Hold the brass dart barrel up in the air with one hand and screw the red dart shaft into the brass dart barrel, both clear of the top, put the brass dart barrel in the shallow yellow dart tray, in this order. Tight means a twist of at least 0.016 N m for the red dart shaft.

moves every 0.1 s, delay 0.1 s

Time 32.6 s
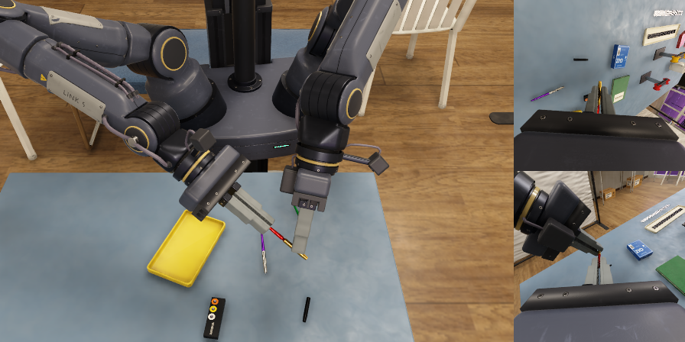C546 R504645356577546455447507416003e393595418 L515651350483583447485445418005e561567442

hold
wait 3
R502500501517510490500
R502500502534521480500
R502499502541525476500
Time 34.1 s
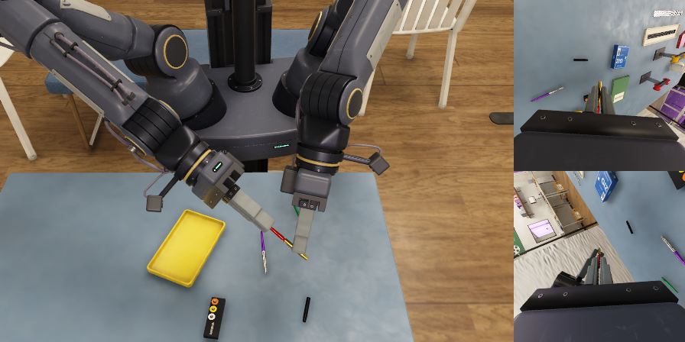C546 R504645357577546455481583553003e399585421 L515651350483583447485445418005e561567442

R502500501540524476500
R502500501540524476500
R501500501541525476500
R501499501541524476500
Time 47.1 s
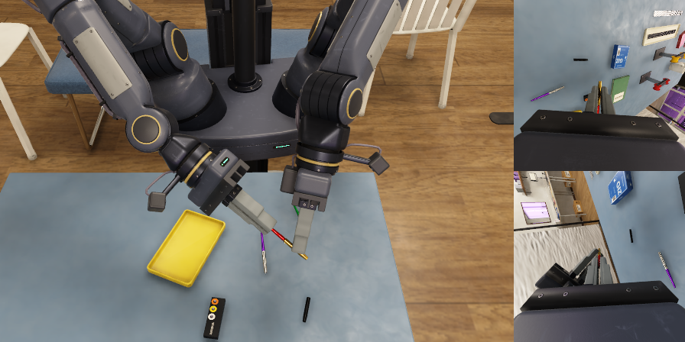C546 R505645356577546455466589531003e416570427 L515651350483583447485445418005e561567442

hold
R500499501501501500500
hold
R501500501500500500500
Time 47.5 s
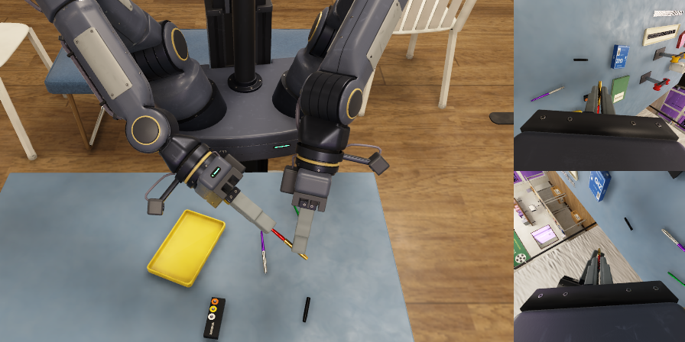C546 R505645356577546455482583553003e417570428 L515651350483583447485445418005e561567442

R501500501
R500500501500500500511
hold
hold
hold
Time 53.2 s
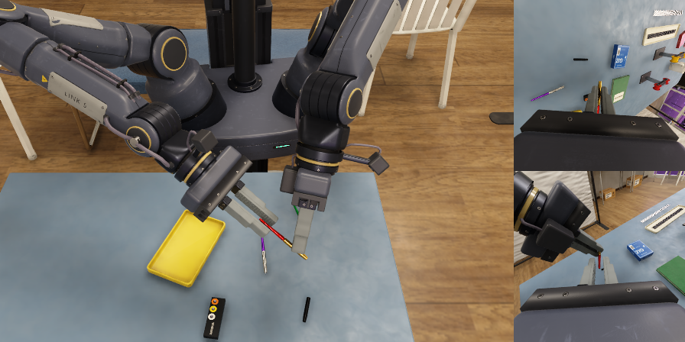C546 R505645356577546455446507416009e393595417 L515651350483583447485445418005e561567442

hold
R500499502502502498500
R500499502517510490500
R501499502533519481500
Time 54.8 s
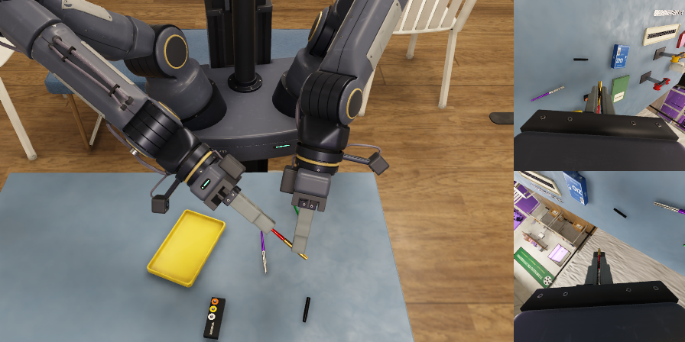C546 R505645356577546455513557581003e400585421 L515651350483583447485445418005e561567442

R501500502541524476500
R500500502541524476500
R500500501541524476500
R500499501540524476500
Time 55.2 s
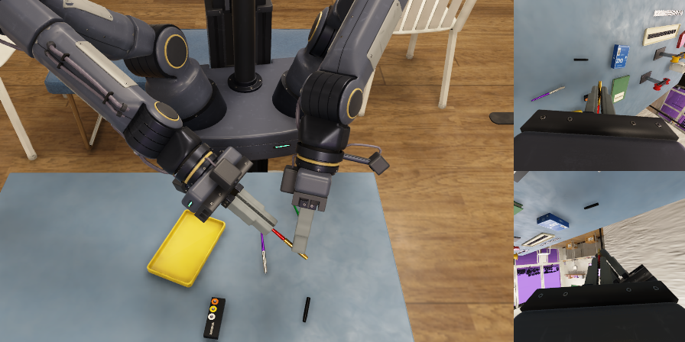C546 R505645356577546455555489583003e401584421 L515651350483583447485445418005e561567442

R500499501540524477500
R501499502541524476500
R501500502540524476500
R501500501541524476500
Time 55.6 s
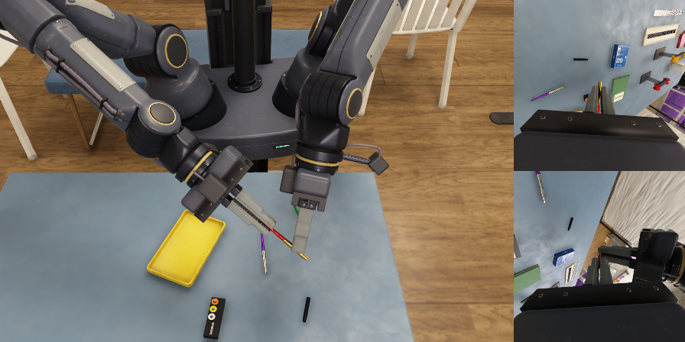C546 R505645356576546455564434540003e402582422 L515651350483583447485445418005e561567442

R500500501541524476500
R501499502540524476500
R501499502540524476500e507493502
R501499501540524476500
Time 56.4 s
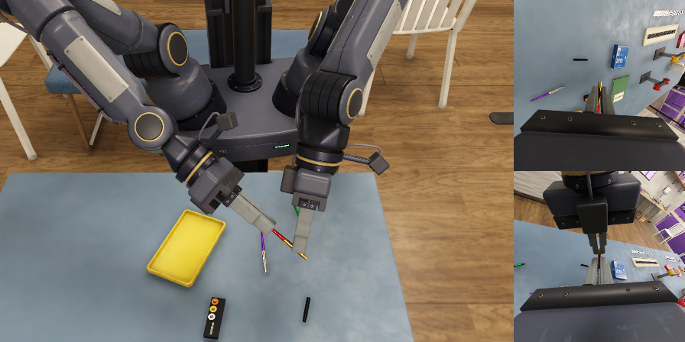C546 R505645356576546455479452415003e408577424 L515651350483583447485445418005e561567442

R501499501541525476500
R501499502541525476500
R500500502540524476500
R500500501541524475500
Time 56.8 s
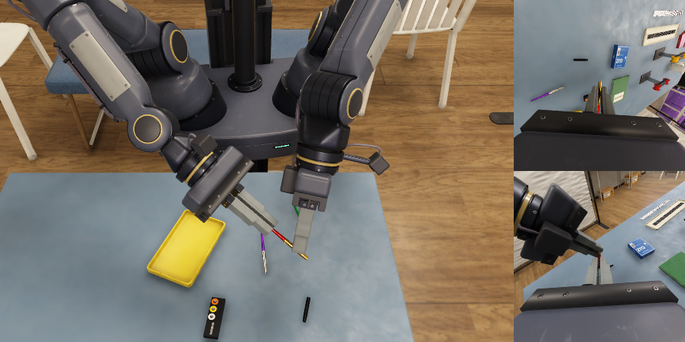C546 R505645356576546455441521422003e413573426 L515651350483583447485445418005e561567442

R501500501541525476500
R501499501541525476500
R501499501541525476500
R500500501540524476500
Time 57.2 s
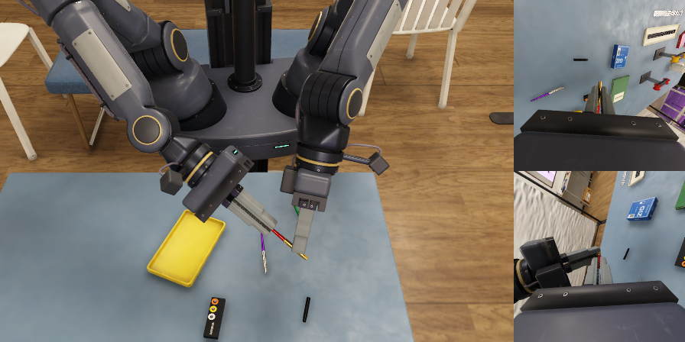C546 R505645356576546455441578478003e415571427 L515651350483583447485445418005e561567442

R500500501540524476500
R500500501538522478500
R501500501524514486500
hold
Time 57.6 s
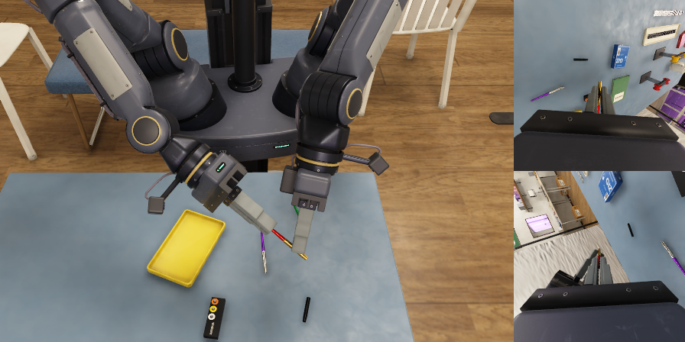C546 R505645356577546455475586545003e417570427 L515651350483583447485445418005e561567442

hold
R500499501500500500511
hold
hold
R501500501
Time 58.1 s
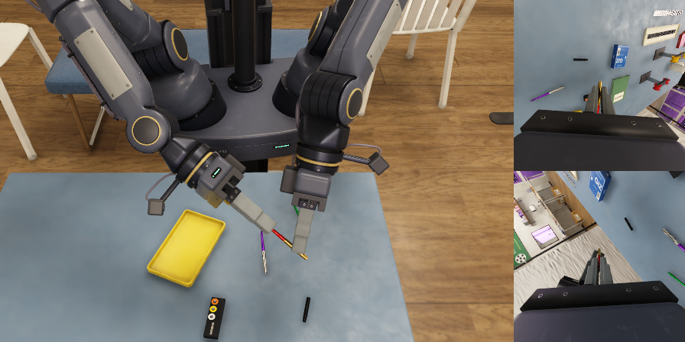C546 R505645356577546455482583553003e417570427 L515651350483583447485445418005e561567442

R501500501497498502500
R500499501483490510500
R500499501468481519500
R500499501461477523500
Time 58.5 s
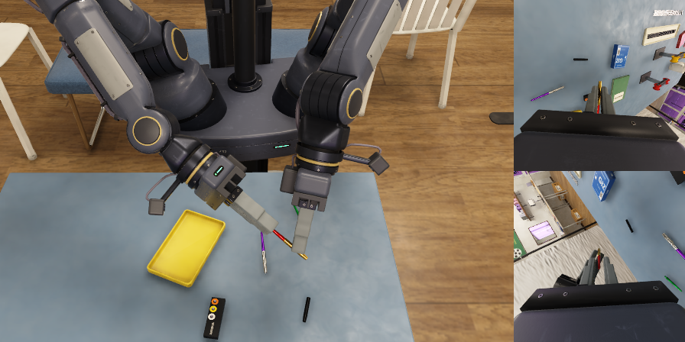C546 R505645356577546455473587542014e417570427 L515651350482583447485445418005e561567442

R500499501459476524500
R500500501459476524500
R500500501460476524500
R500499502460476524500e494505497
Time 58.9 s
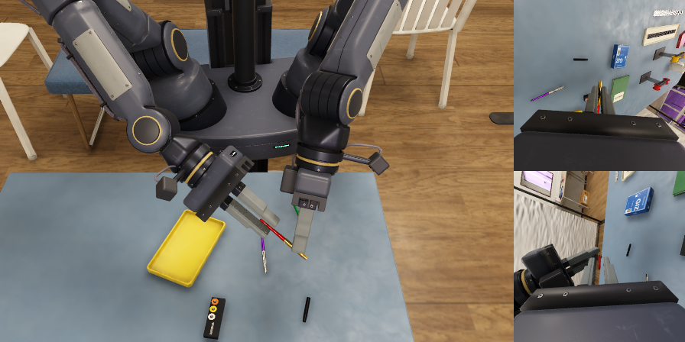C546 R505645356576546455439575474014e416571427 L515651350483583447485445418005e561567442

R500499501460476524500
R500500501459475524500
R501499501460475524500
R500499501459476524500
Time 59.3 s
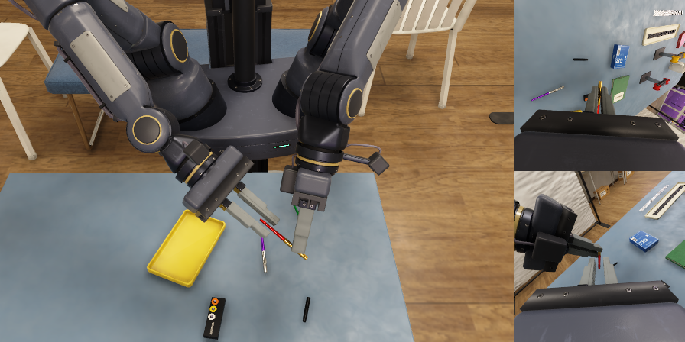C546 R505645356577546455442519420014e413573426 L515651350483583447485445418005e561567442

R500499501459476524500e487510495
R500500501460476524500
R501499501460476524500
R501499502459475524500
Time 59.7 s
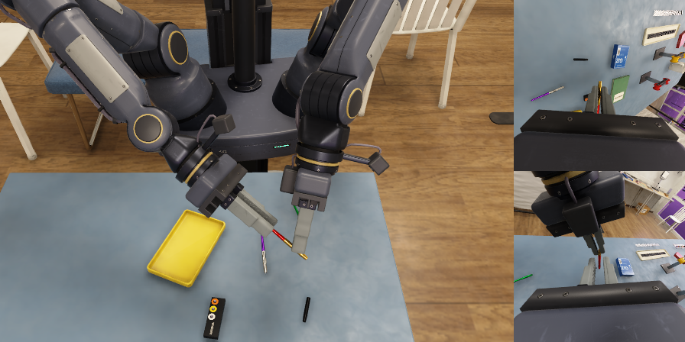C546 R505645356576546455474458413014e409576424 L515651350483583447485445418005e561567442

R500500502460475524500
R500500501460476524500
R501499501460476523500
R500500501460476524500
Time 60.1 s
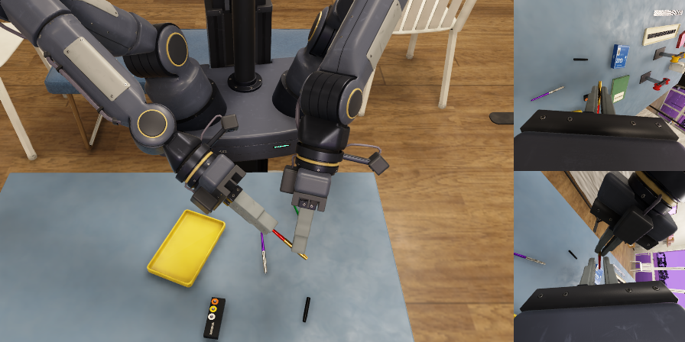C546 R505645356576546455530413462014e404580423 L515651350483583447485445418005e561567442

R500499501461477523500
R501499502460475524500
R500500501459475524500
R500499501460476524500
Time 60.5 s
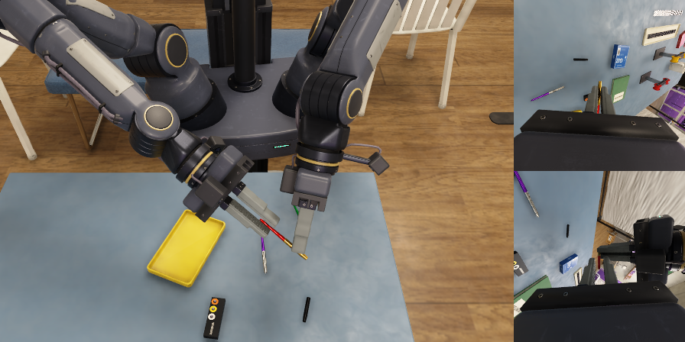C546 R505645356577546455562428532014e402582422 L515651350483583447485445418005e561567442

R500499501460477524500
R501499501459476524500
R500500501461476523500
R500499501460476524500
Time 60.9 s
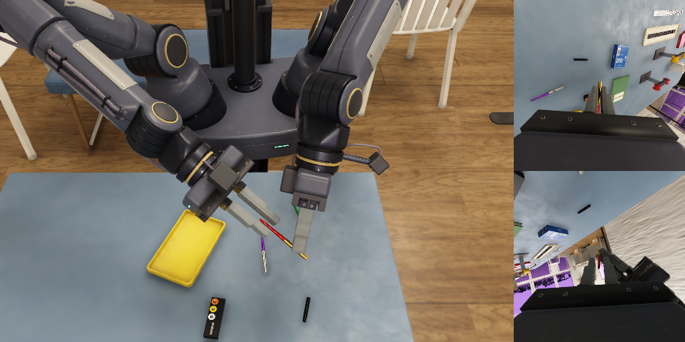C546 R505645356577546455556488582014e401583421 L515651350483583447485445418005e561567442

R500499501460476524500
R500499501459476524500
R500500501460476524500
R500500501460476524500
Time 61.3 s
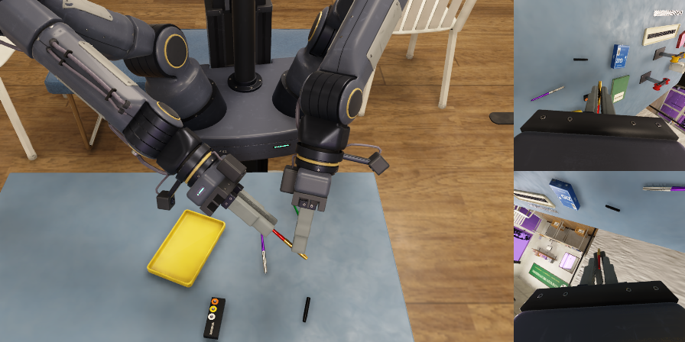C546 R505645356577546455515555582014e400584421 L515651350483583447485445418005e561567442

R501499501460476524500
R500499501460476523500
R500499501460476523500
R500500501460476524500
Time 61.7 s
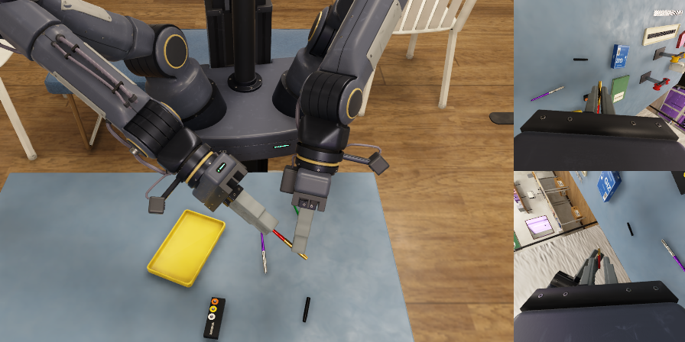C546 R505645356577546455466588532014e399586420 L515651350483583447485445418005e561567442

R501499501461476524500
R500499501459476524500
R500499501460476523500
R501499501460476524500
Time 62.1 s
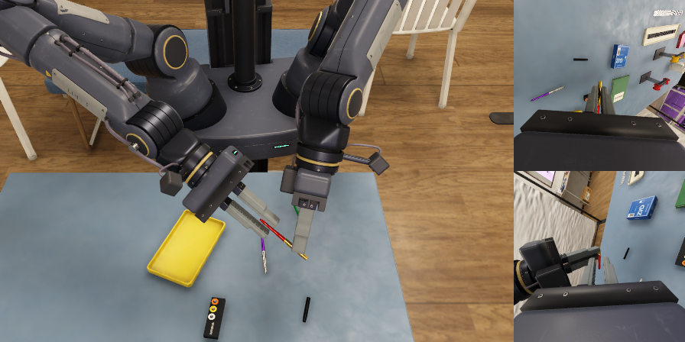C546 R505645356576546455437568462014e398588419 L515651350483583447485445418005e561567442

R500499500463478522500e494511496
R501499501477486513500
hold
hold
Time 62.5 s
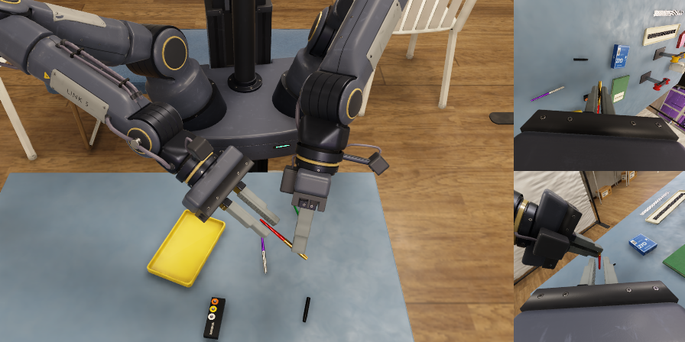C546 R505645356576546455442520421014e395592418 L515651350483583447485445418005e561567442

hold
R500499502500500500495
hold
R500499501500500500495
R500500501500500500497
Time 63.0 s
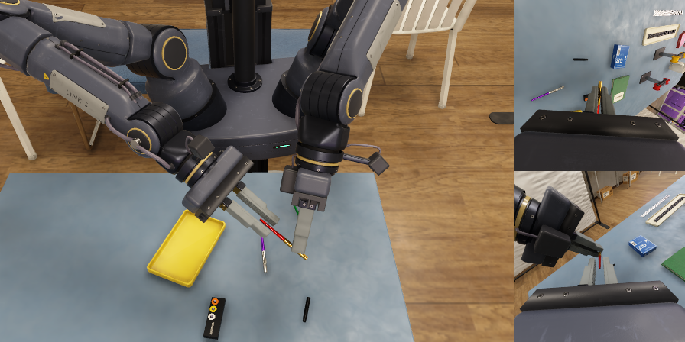C546 R505645356577546455443517420009e395593418 L515651350483583447485445418005e561567442

hold
R501499501
hold
hold
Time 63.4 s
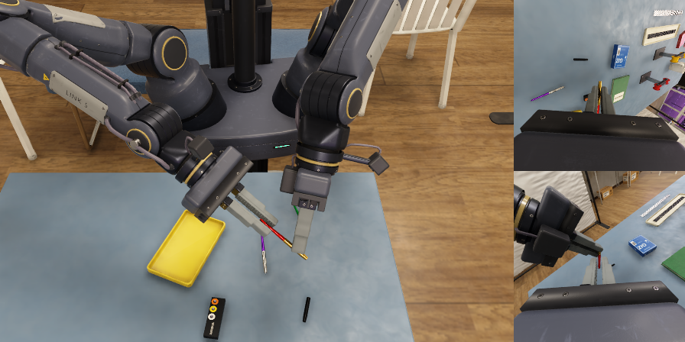C546 R505645356577546455443517420009e395593418 L515651350483583447485445418005e561567442

R500499501500500500497
hold
R501500501509506494500
R501500501526516485504
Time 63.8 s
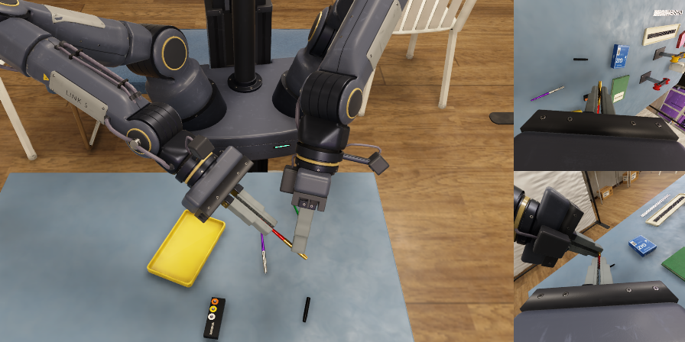C546 R505645356577546455443517420003e395593418 L515651350482583447485445418005e561567442

R501499502537522479500
R500499502540524476500
R500499501540524476500
R501500501541525476500
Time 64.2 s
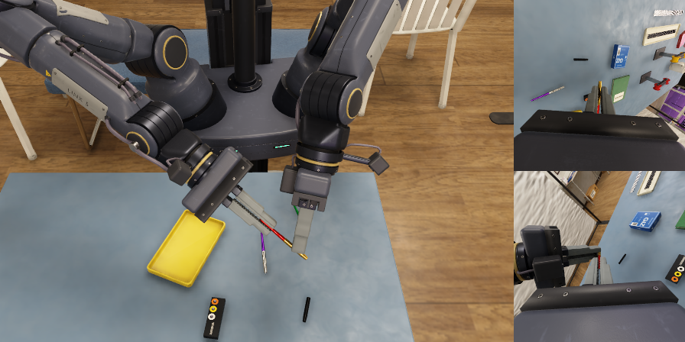C546 R505645356577546455437566459003e398588420 L515651350482583447485445418005e561567442

R501500501541525476500
R501499501540524476500
R500499501541524476500
R500499501541524476500
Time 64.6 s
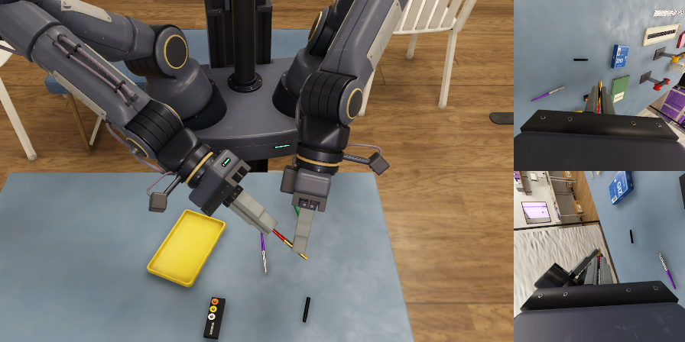C546 R505645356577546455465589530003e400586420 L515651350483583447485445418005e561567442

R501500501540524476500
R501500501540524476500
R500500501541524477500
R500499501541524477500
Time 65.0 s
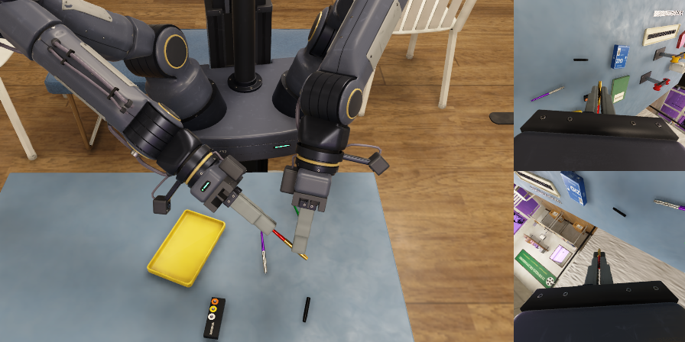C546 R505645356577545455516555582003e400585421 L515651350483583447485445418005e561567442

R501499501541525476500
R501500501540524476500
R501500501540524476500
R500500501540524476500
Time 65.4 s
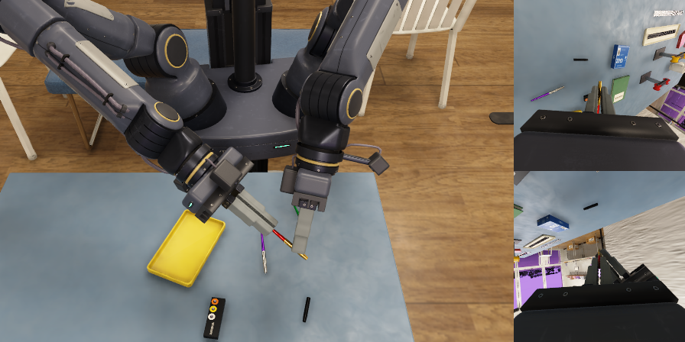C546 R505645356577546455556487582003e401584421 L515651350483583447485445418005e561567442

R501499502541524476500
R501499502541524476500
R501499501540524476500
R501500501540524476500
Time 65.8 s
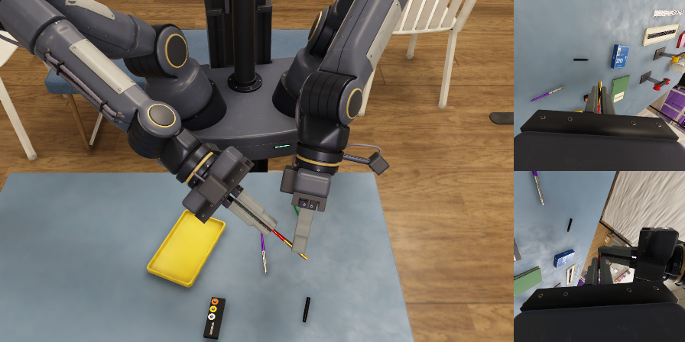C546 R505645356576546455562427530003e402582422 L515651350483583447485445418005e561567442

R501500501541524476500
R501500501540524476500
R501499502541524476500e508492502
R500500501541524476500e512489504
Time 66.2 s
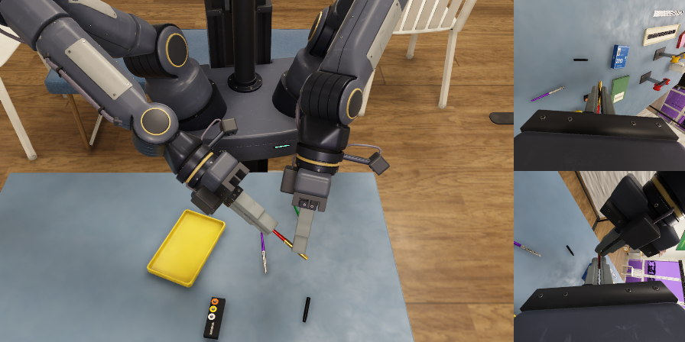C546 R505645356576546455528413460003e404581422 L515651350483583447485445418005e561567442

R501499501541525476500
R501500501541525476500
R501499501541525475500
R501500501540524476500
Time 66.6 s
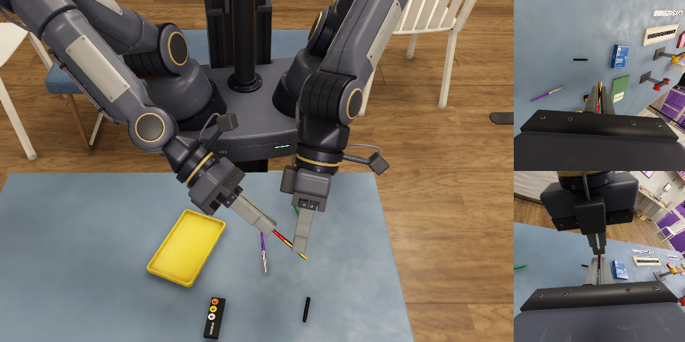C546 R505645356576546455477454414003e409576424 L515651350483583447485445418005e561567442

R501500501540524476500
R501500501540524476500
R501500501539523477500
R501500501534520481500
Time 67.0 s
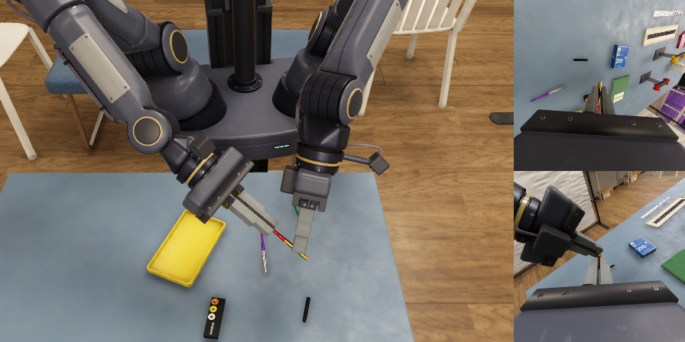C546 R505645356577545455441524423003e413573425 L515651350483583447485445418005e561567442

R501499501532519482500
R501499501530518482500
R501500501529518482500
R500500501530518482500
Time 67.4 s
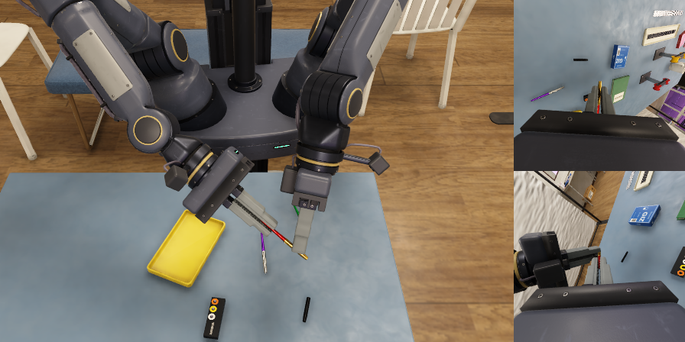C546 R505645356577546455438570465004e415571426 L515651350483583447485445418005e561567442

R500500501524514486500
R501499501511507494500
hold
R501500501500500500500
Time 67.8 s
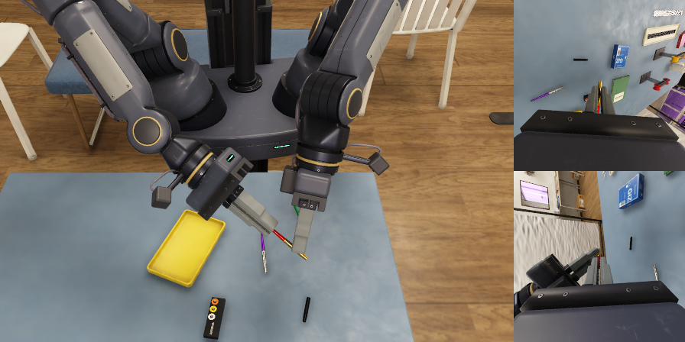C546 R505645356577546455450586503003e416571427 L515651350483583447485445418005e561567442

hold
R500500501504502497500
R500499501511507493500
R501499501516510491500
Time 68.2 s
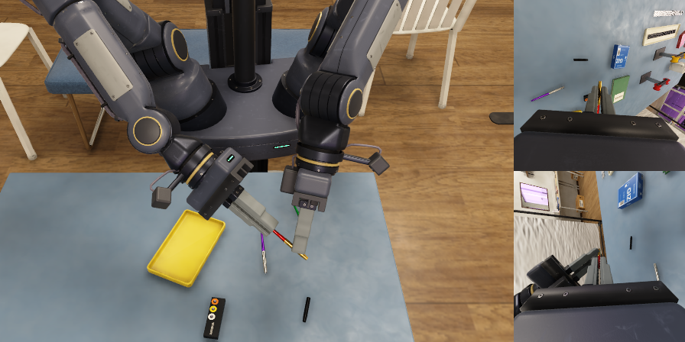C546 R505645356577546455451587506003e416571427 L515651350483583447485445418005e561567442

R501500501518510490500
R501500501517510490500
R500500501517511490500
R500499501518511490500
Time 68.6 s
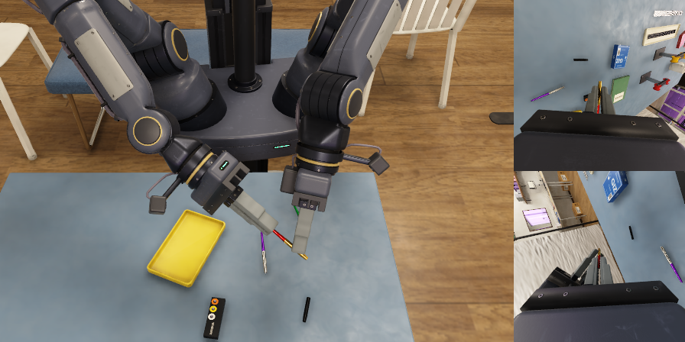C546 R505645356577546455467588534004e417570427 L515651350483583447485445418005e561567442

R500499501498499501500
R501500501489494506500
hold
hold
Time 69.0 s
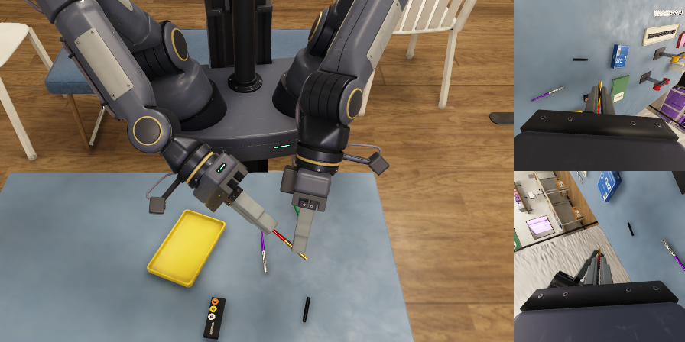C546 R505645356577546455471587539003e417570427 L515651350483583447485445418005e561567442

hold
R500499501500500500521 L500499501
hold
hold
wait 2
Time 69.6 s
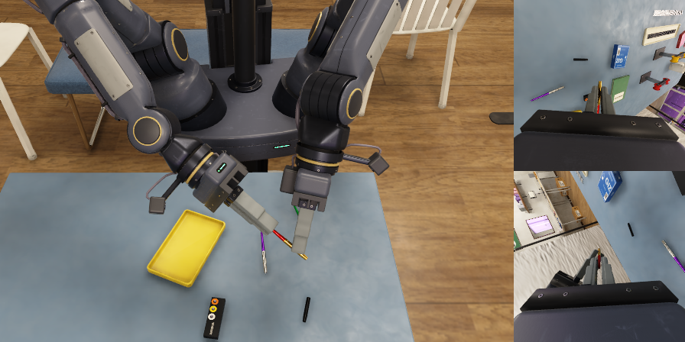C546 R505645356577546455471587539015e417570427 L515651350482583447485445418005e561567442

hold
hold
R496497504
R490494507
R482488509498499502500
